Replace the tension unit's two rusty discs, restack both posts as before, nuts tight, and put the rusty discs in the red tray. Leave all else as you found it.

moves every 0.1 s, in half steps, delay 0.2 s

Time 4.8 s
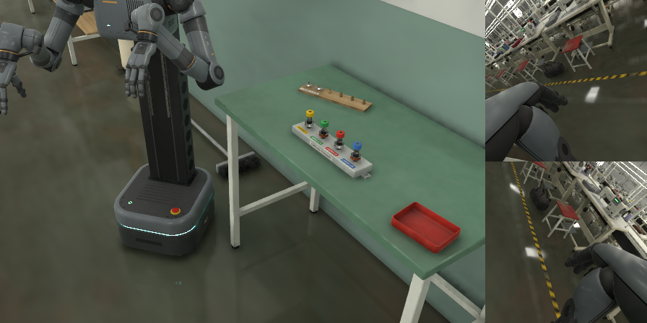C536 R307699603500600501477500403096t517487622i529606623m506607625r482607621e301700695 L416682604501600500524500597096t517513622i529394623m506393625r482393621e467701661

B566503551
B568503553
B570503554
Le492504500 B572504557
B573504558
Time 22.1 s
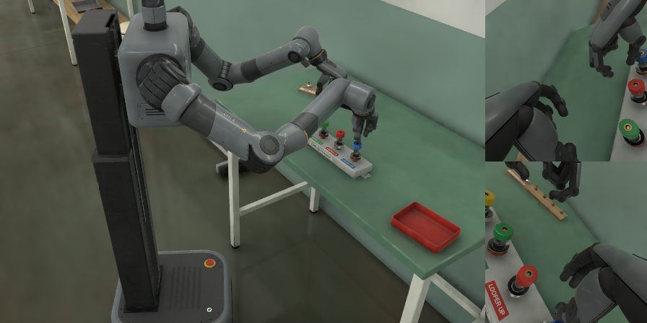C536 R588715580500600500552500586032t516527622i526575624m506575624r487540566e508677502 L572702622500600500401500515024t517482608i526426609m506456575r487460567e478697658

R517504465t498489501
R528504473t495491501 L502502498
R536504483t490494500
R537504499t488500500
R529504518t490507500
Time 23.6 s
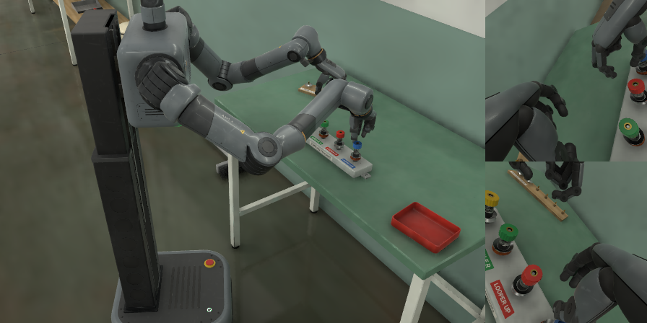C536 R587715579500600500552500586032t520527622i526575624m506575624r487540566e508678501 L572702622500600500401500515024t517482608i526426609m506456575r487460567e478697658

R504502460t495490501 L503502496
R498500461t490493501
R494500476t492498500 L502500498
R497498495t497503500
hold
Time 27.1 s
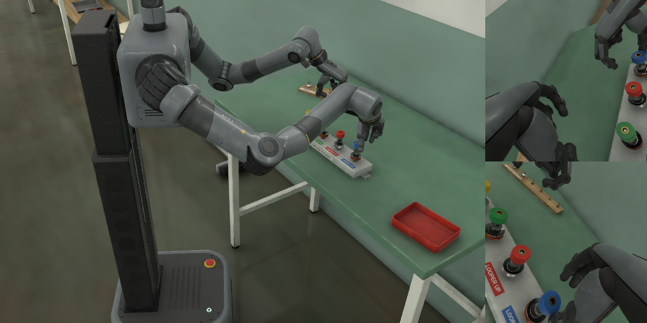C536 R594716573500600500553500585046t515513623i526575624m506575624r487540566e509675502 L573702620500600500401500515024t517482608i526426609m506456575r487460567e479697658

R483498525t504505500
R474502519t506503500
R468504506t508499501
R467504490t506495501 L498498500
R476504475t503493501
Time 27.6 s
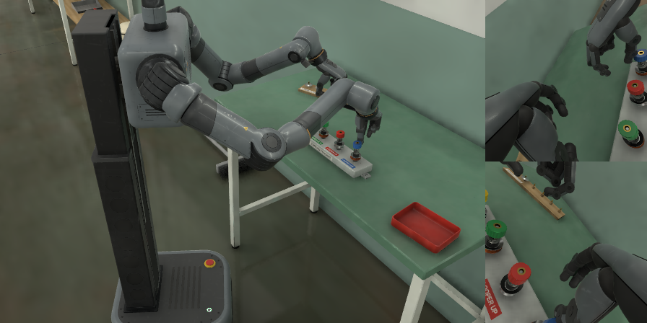C536 R591715581500600500552500586034t516525623i526575624m506575624r487540566e510675505 L573702622500600500401500515024t517482608i526426609m506456575r487460567e478697658

R488504467t501493501
R505502464t498493501 L503500494
R513502466t495495500
R507498467t493499500
R493496472t494504499 L502502502
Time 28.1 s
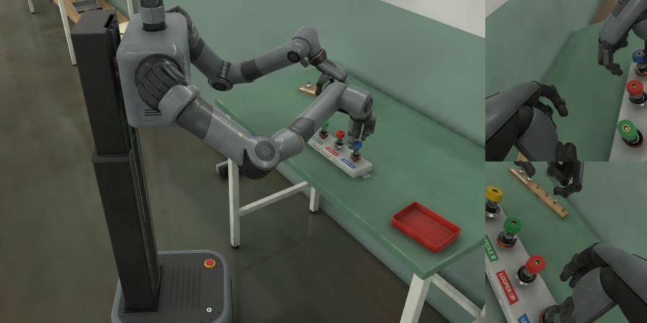C536 R588716574500600500553500585046t522513624i526575624m506575624r487540566e507677499 L573702621500600500401500515024t517482608i526426609m506456575r487460567e479697658

R489496482t497504499
R493498493t500503499
Rt501502500
Rt501502500i500498500m500498500
Rt500504500i500496500m500496500
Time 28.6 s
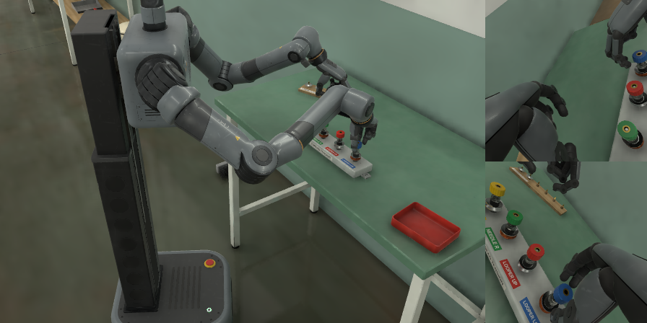C536 R587715570500600500553500585041t516518623i526575624m506575624r487540566e505678496 L573702621500600500401500515024t517482608i526426609m506456575r487460567e479697658

Rt500504500i500496500m500496500
Rt500504500i500496500m500496500
Rt500503500i500496500m500496500
Rt500503500i500496500m500496500
Rt500503500i500496500m500496500
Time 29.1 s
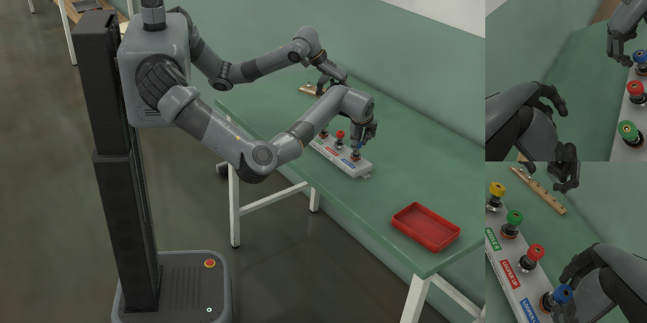C536 R587715570500600500552500585030t517523623i526569624m506570624r487540566e505678496 L573702621500600500401500515024t517482608i526426609m506456575r487460567e478697658

Rt500503500i500496500m500496500
Rt500504500i500496500m500496500
Rt500499500i500496500m500496500
Ri500501500m500496500
Rm500496500
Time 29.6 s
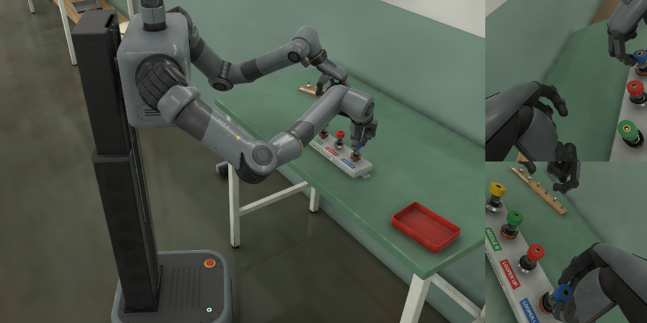C536 R587715570500600500552500585022t517525624i525564625m506563624r487540566e505678496 L573702621500600500401500515024t517482608i526426609m506456575r487460567e478697658

Rt500501500i500499500m500501500
Rt500505499i500496499m500499499r500500499
Rr500500497
R498498500
R500494500t501504500i500498500r500500497
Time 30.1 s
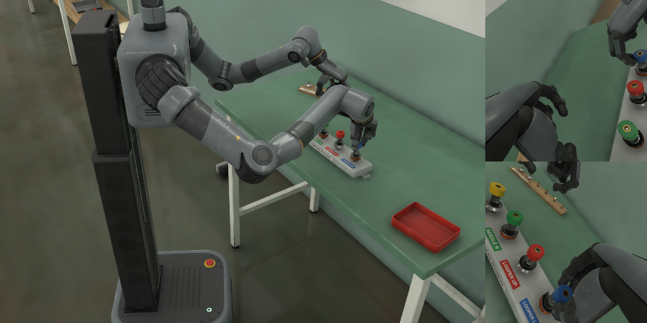C536 R587715570500600500552500585021t516525623i525564624m506562624r487540566e505678496 L573702621500600500401500515024t517482608i526426609m506456575r487460567e478697658

R500492500i500497500
R500492500t501505499m500498499r500501498
Rr500501498
Rt501506499i500496499m500497500r500501498
Ri500495499r500501498
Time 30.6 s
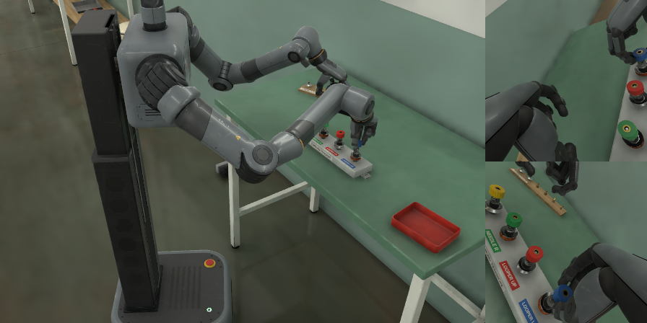C536 R587714570500600500552500585021t517526623i525564625m506562624r487541562e506677496 L573702621500600500401500515024t517482608i526426609m506456575r487460567e478697658

Rt501506499m500497499
Rt500507499r500500498
hold
R498500500
R498500502
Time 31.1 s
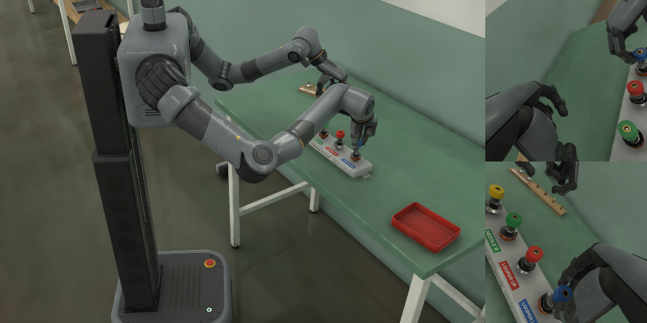C536 R587714570500600500552500585020t517526624i525563625m506561624r487542559e506677496 L573702621500600500401500515024t517482608i526426609m506456575r487460567e478697658

Rt501508498
hold
Rm500497499r500501499
hold
R500492500t502511498i499493498m500495499
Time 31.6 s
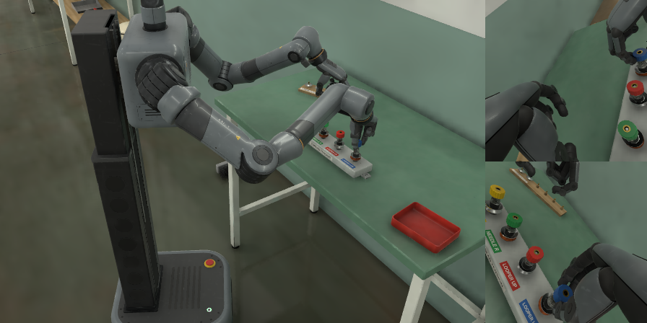C536 R587714570500600500552500585020t516526623i525563625m506561624r487542558e506677496 L573702621500600500401500515024t517482608i526426609m506456575r487460567e478697658

R500482500t502513497i499492497m500494498
R507470495t502514497m500493498r500500499 L502502492
R519458487i499492498 L507504475500502500500
R539458479500504500500 L514506450498502500500
R559468471500508500500 L523512425496502499500
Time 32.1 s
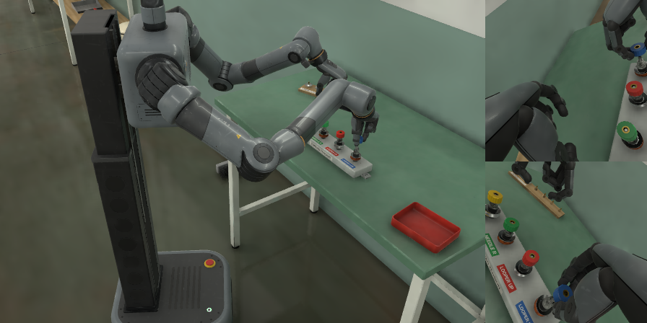C536 R589708569500600500552500585019t516526624i525563625m506560625r486543557e507675496 L573702619500600500401500516024t517482608i526426609m506456575r487460567e479697657

R570480465500510500500 L528514410496502501500
R573484461500510500500 L529516406496502501500
R572484463500510500500 L527514405496502499500
R574482464500510500500 L527514405494502499500
R566484466500508498500 L527512405494502499500e536478462
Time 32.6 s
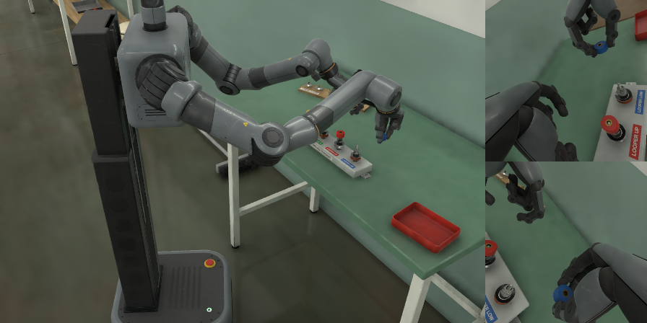C536 R605702561500600500559500581019t516526624i525563625m506560625r486543556e513667500 L580706598499600497401500517024t517482608i526426609m506456575r487460567e486696648

R556486472500508498500 L527514405496502499500e542468474
R538492481 L524512419496502499500e540464483
L518508440e529472487
L509504467496500499500e514486489
R498500500 L503500486
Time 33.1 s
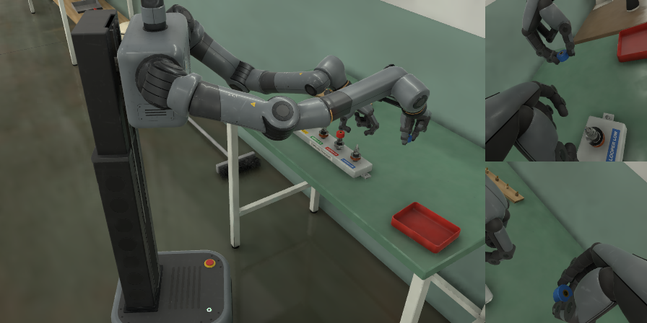C536 R619699554500600501564500577019t516526624i525563625m506560625r486543556e520655512 L587710573499600494402500519024t517482608i526426609m506456575r487460567e498688637

L500498498
R500500500
hold
hold
L498516500
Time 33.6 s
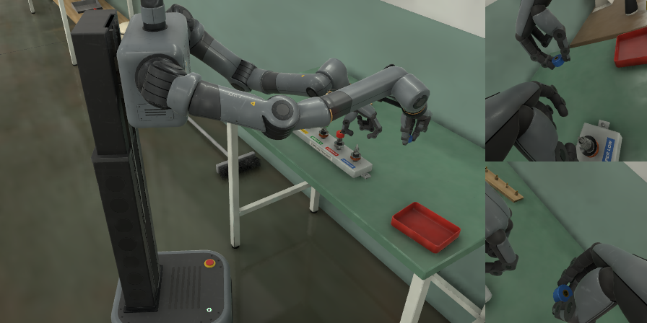C536 R619699554500600500564500577019t516526624i525563625m506560625r486543556e520655512 L587710571499600492402501519024t517482608i526426609m506456575r487460567e498687636

L498532498
L498546498
L498552498e494504509
L500552500e498498518
L500546502e500500512
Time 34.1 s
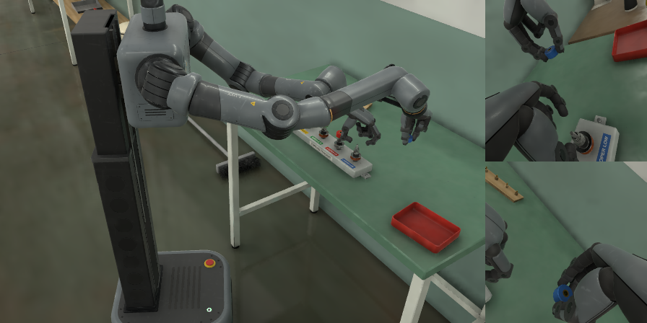C536 R619699554500600500564500577019t516526624i525563625m506560625r486543556e520655512 L587717571499600492402501519024t517482608i526426609m506456575r487460567e496689636

L500536500
L500524500
L500512500
hold
hold
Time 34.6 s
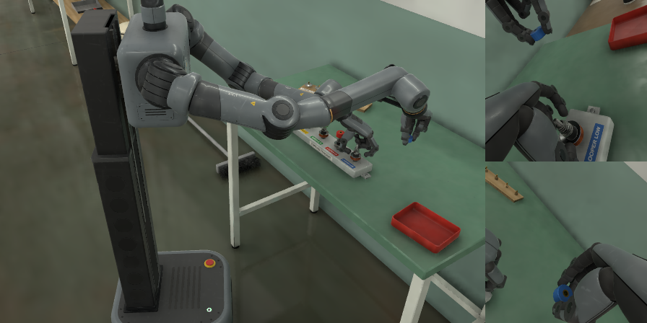C536 R619699554500600500564500577019t516526624i525563625m506560625r486543556e520655512 L587727571499600492402501519024t517482608i526426609m506456575r487460567e496689638

Lt500497500i500503500
Lt500495500i499505500
Li499505500
Lt500497500i499505500
Lt500502500i499505500
Li499505500
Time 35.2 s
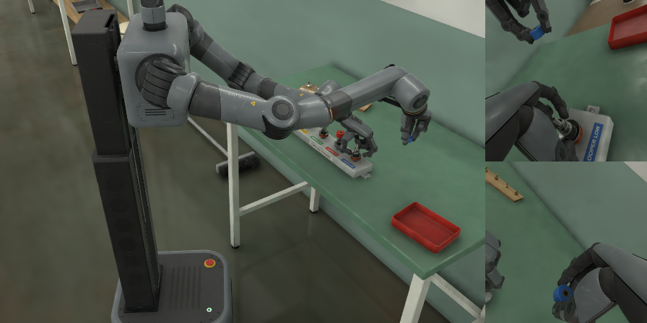C536 R619699554500600500564500577019t516526624i525563625m506560625r486543556e520655512 L587727571499600492402501519018t517478608i526431609m506456575r487460567e495690638

Li499505500
Lt500500499i500501500
Lt501496499i500501499m500500499r500500499
L498500500t501495499i500502498m500500497r500500497
Li500503498
Lt500497499i500505498m500500497r500500497
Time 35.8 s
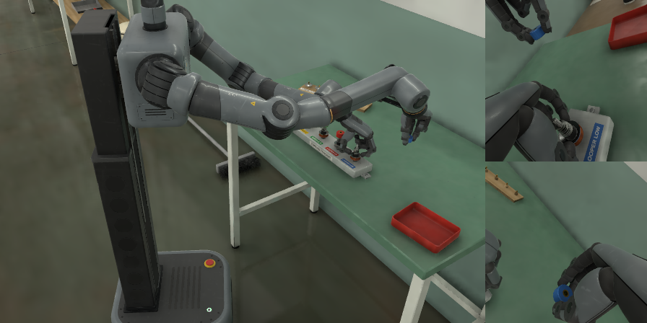C536 R619699554500600500564500577019t516526624i525563625m506560625r486543556e520655512 L587727571499600492402501519016t517479607i526436609m506456575r487460567e495690638

Lm500500497r500500497
Lm500500497r500500497
hold
L500500500m500500497r500500497
L500490500
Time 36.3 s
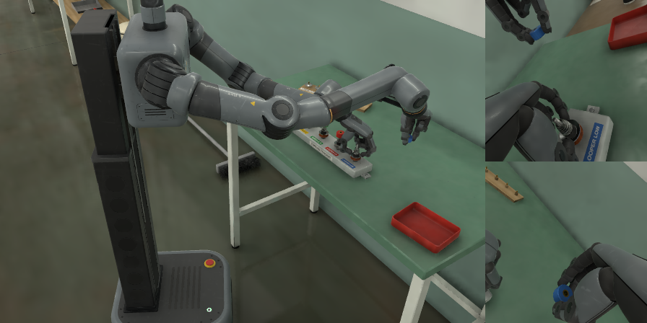C536 R619699554500600500564500577019t516526624i525563625m506560625r486543556e520655512 L587727571499600492402501519014t517477608i526435609m506456569r487460561e495690638

L500480500m500500497r500499498
L500470500
L500464500
L500462500
L500464500
